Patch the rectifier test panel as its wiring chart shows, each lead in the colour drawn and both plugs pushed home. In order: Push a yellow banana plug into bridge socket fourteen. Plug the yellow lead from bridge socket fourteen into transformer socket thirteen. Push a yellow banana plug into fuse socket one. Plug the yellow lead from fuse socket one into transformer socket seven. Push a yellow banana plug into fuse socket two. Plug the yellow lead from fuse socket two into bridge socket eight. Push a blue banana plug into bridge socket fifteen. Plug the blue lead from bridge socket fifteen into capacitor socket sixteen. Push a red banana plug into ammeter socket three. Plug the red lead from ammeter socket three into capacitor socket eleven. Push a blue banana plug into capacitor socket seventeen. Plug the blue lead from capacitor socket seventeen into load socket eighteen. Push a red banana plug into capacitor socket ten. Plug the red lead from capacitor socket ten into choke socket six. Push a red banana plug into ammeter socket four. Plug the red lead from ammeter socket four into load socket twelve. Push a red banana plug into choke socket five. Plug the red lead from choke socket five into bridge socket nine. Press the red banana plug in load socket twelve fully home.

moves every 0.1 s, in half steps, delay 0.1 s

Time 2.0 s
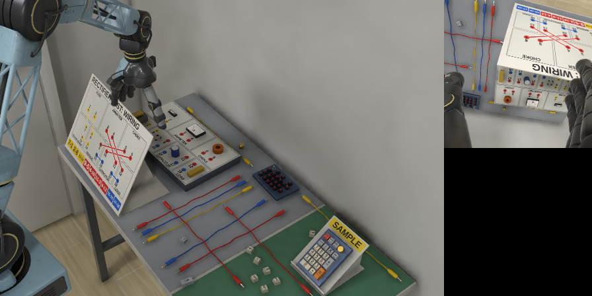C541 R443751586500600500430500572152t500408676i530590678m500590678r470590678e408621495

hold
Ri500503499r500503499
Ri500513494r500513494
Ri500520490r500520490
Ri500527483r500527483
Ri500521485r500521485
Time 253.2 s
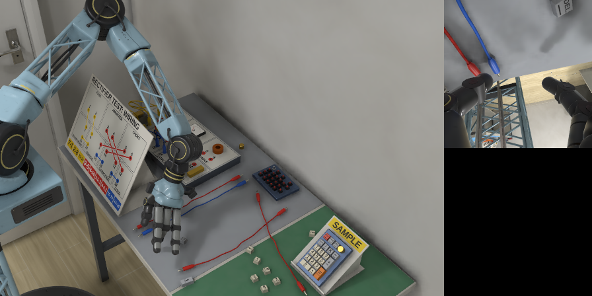C541 R449826535461585464542481411072t500451676i530622659m500547678r470622659e414699631

hold
hold
R504510499
R508518501
R508520501e508524503
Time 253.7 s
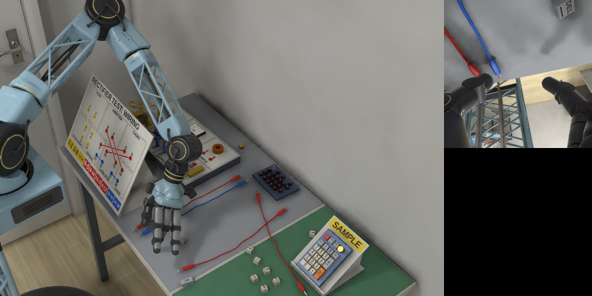C541 R449827535462585464542481411072t500451676i530622659m500547678r470622659e415700630

R506516502e503518505
R500514500
R501512496
R508512488
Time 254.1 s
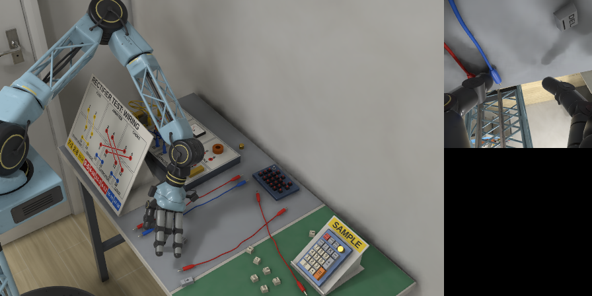C541 R450829535461585464542482411072t500451675i530622659m500547678r470622659e417702630

R513512481
R516512476t500502501
R520510473
R520508473t500505501
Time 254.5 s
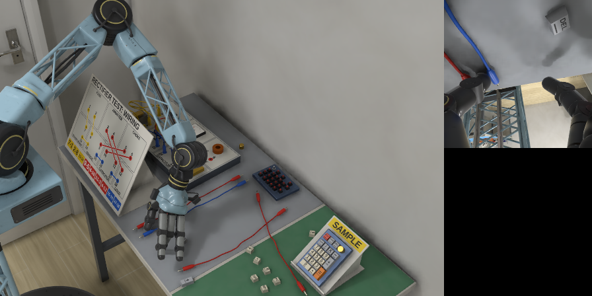C541 R452830532460585466542485411076t500447675i530622659m500547678r470622659e422702627

R517506474t500506501
R510494484t500507501
R502482494t500501500i500502498m500498497r500502498
R494486506496494499500t500498500m500495492
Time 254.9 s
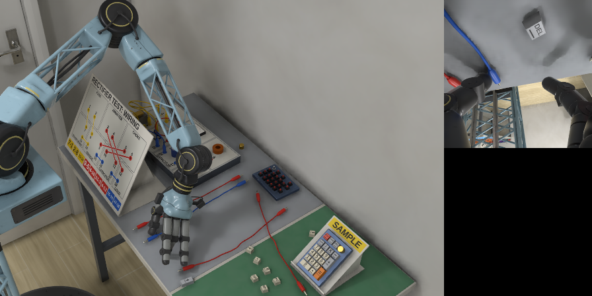C541 R455829528461585466542483411071t500452676i530622659m500546678r470622659e423701626

R492498512498488499500m500492488e473498516
R492510516502484501500m500491486e472504520
R492512516502484501500t500498500m500491490e478504514
R490512516504484501500m500491495
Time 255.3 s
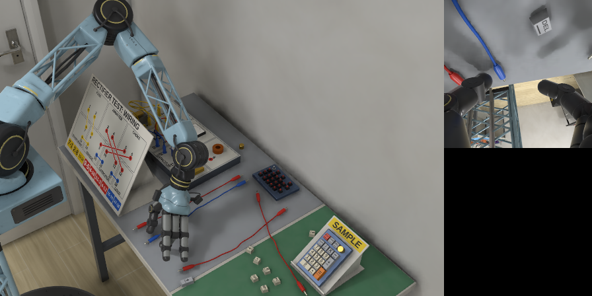C541 R454829531464585463549483414062t500449676i530621660m500535663r470621660e419701629

R490512516504484501500m500490498
R490512516503484503500m500490499
R491514514501484503500m500494499
R492514510500490500500t500483501m500495500
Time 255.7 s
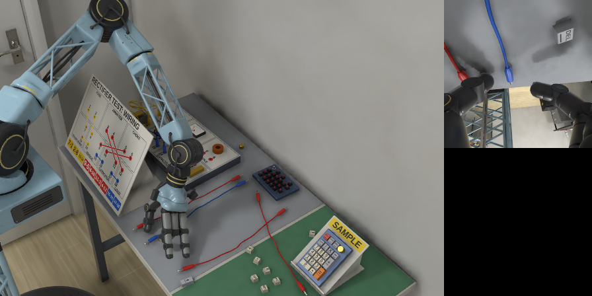C541 R453830534466586461558487420047t500454675i530621660m500524660r470621660e416699630

Rt500489502i500502498m500494497r500502498
Rt500509500i500499501m500480491r500499501
Rt500526495i500496503m500472483r500495504
Rt500530493i500493505m500476485r500493506
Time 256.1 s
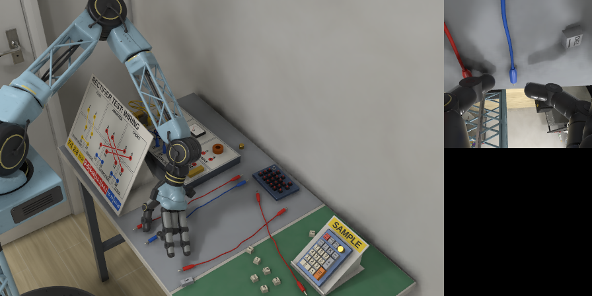C541 R452831535467586461561488422030t500457674i530620661m500510654r470620661e415698630

Rt500524492i500492506m500488494r500492506
R501500498t500498497i500508493m500512513r500508493
Rt500505489m500519515r500509493
Rt500501491m500520512r500509492
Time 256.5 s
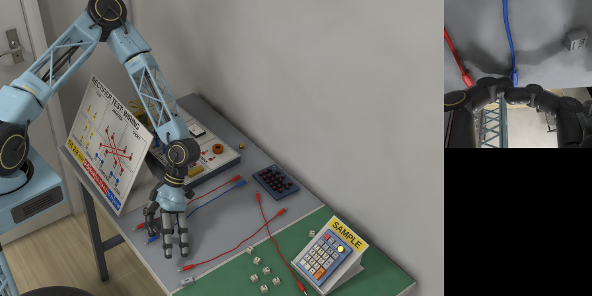C541 R452832534468586460561486422000t500479667i530618662m500500652r470618663e415699631

Rt500499492m500516504r500504496
Rm500510502r500503497
Rt500499499m500502501
R500494500t500499500m500501501
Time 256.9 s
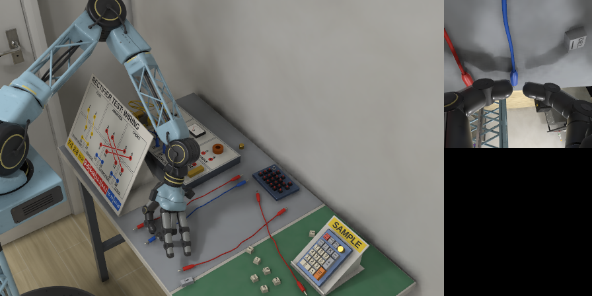C541 R452832534468586460561486422016t500479658i530624657m500519660r470621660e415699631

R500482500t500501500r500505496
R500476500t500497500m500504500
R499480497t500499500m500501500r500502498
R483490513500508500500m500501499e482498509
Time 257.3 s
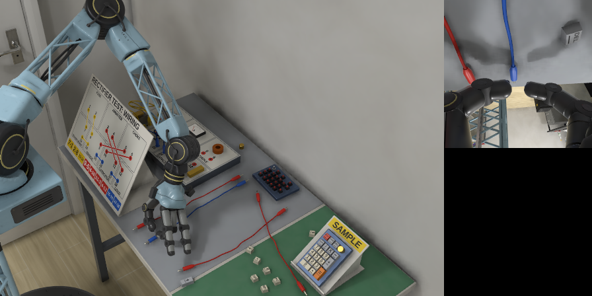C541 R452828535468586460561486422018t500479658i530624657m500520660r470625657e413697630

R458498538500522500500
R454506544499522502500
R473512525499512502500
R496516505
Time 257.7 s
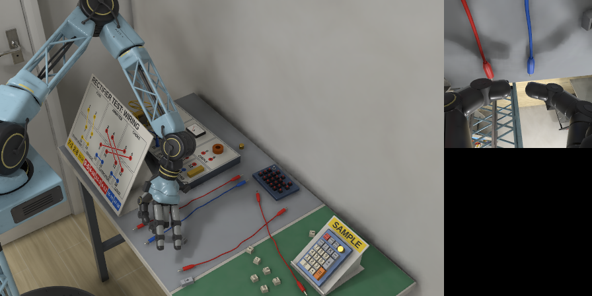C541 R445828541464586463552486416018t500478658i530624657m500520660r470624657e409697633

R500516500
R500512500
hold
hold
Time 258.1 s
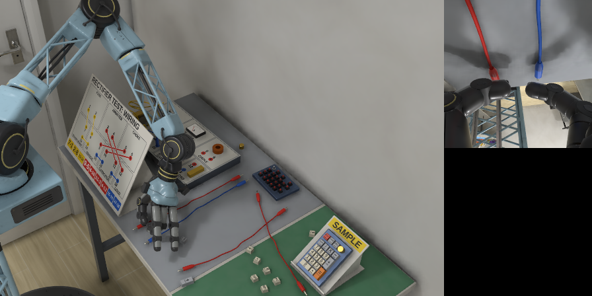C541 R445831541463586464551486415018t500478658i530624657m500520660r470624657e410699633

hold
hold
R501500496
R513500487500496500500
R523502474500492500500
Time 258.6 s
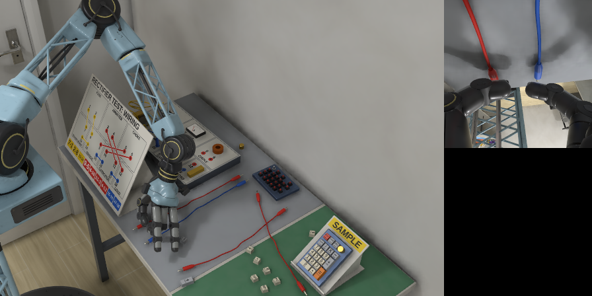C541 R446831540464586463552486416018t500478658i530624657m500520660r470624657e411699632

R532504467500490500500e527512490
R530504468500490500500e524514491
R519502481
R509502492501496498500
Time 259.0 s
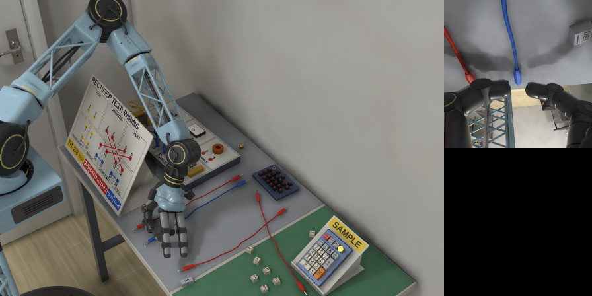C541 R451832534465586461557486419018t500478658i530624657m500520660r470624657e416701630

hold
hold
hold
R500510500
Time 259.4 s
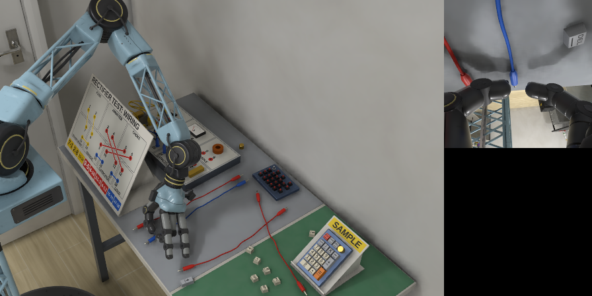C541 R451832534466586461558486419018t500478658i530624657m500520660r470624657e416700630

R499520502
R500526500
R500522500
R499514497
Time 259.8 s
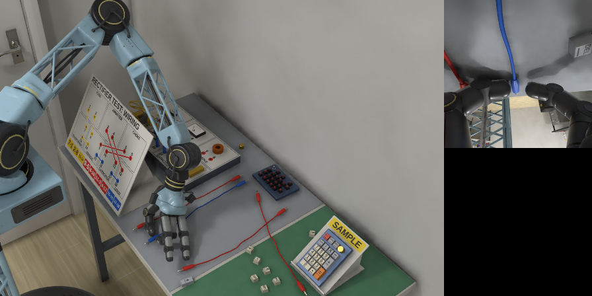C541 R451836534466586461558486420018t500479656i530624657m500520660r470624657e417703630

Rt500500501m500499500
Rt500503502m500496500
hold
R501508498498500499500m500496500
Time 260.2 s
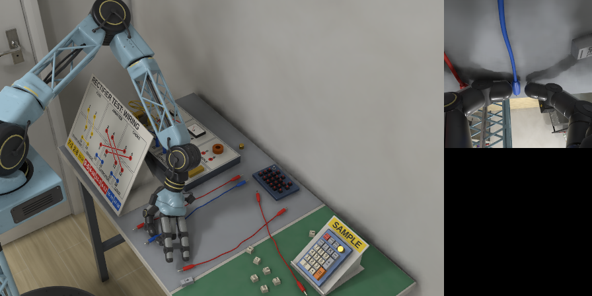C541 R451836534466586462558487420012t500482655i530624657m500517660r470624657e418702630

Rt500501503m500496501
Rt500501503m500496501
Rm500495500
Rt500498502m500499499
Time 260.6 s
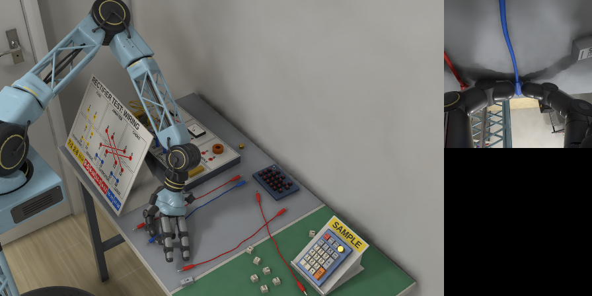C541 R451836535466586462558487420006t500484656i530624657m500514661r470624657e417702630

Rt500503499i500497503m500489494r500497503
R501508496t500510495i500493506m500479486r500493506
Rt500516491i500493506m500472479r500493506
R501506496i500492506m500473480r500492506
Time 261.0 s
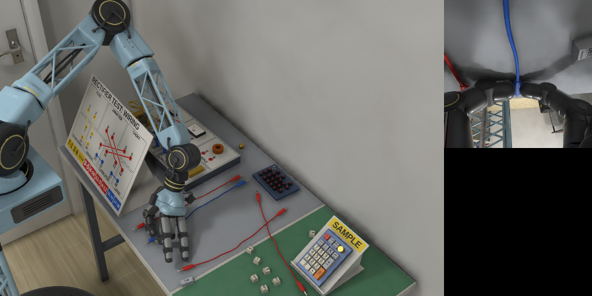C541 R451836534466586462558487420004t500484655i530619662m500512659r470619662e418703630

R501504496t500517491i500492506m500471480r500492506
R501502498i500492506r500492506
Ri500492505r500492505
R499496497t500517490i500492505r500492505
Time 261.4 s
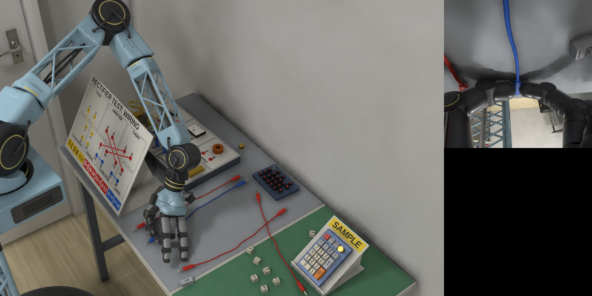C541 R451836534467586461558486420004t500484656i530614666m500512660r470610669e417703630

R498488499i500492505r500493504
R498474499t500517489i500492505r500493504
R500464500t500516490i500492505m500473480r500494503e487480502
R500472500t500513492i500492505m500478484r500493503
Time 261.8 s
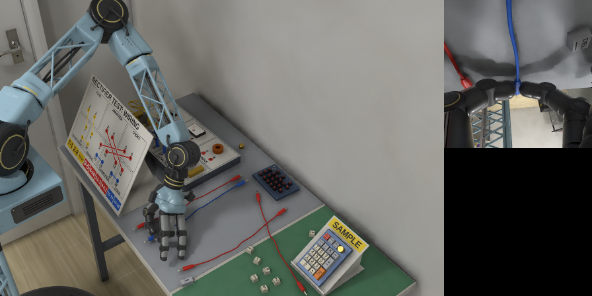C541 R451831534467586461558486420003t500485657i530605671m500512661r470601674e415700630

R500488500t500509494i500491504m500483488r500493503
Rt500507496i500492504m500486492r500494503
Ri500494503r500495502
Ri500496502m500487492r500498501
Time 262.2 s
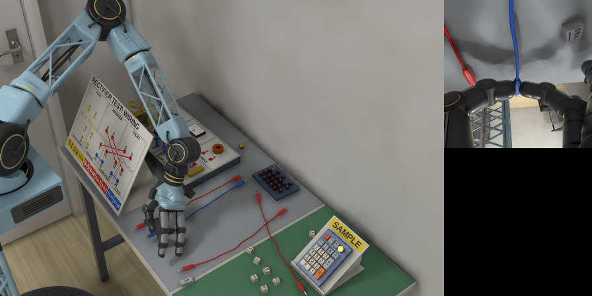C541 R451830534467586461558486420003t500484657i530595676m500511661r470593677e415699630

hold
R502494501t500508495i500500499r500502499
R504466501505498497500
R509434503509494497500
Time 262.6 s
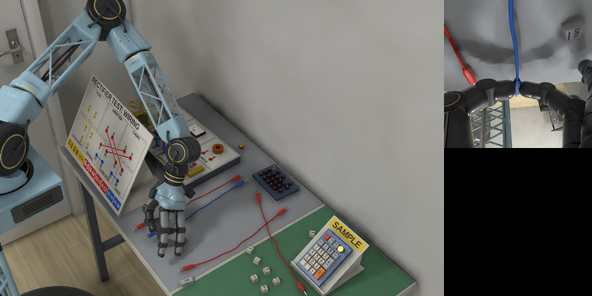C541 R452826534468587463559487420003t500484657i530593676m500511661r470594677e414696630

R519414506514488496500e479408474
R529412514517484499500t500509494i500501500m500486491e479410470
R539414522517482499500t500511493m500483489
R546416526517482499500t500512492m500480487
